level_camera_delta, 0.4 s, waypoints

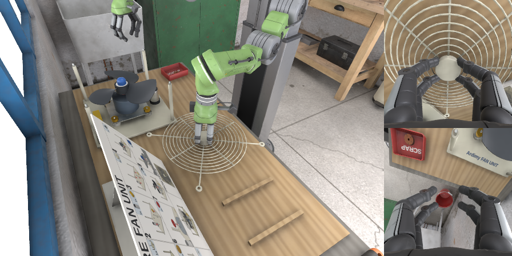R -268 418 1004, 0 100 0, -66 0 -75, 40, tips 18 -28 146, 18 28 146, -18 28 146, -18 -29 146. L 45 567 554, 0 100 1, -12 1 -99, 30, tips 19 23 145, 18 -23 145, -18 -22 145, -18 23 145. Base. Camera 630, 0 69 72, 100 -1 0

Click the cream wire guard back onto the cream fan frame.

R500500499t500500500i500500500m500500500r500500500 L499415500500500500485t499480492i501530487m501529488r501471487 B500500500
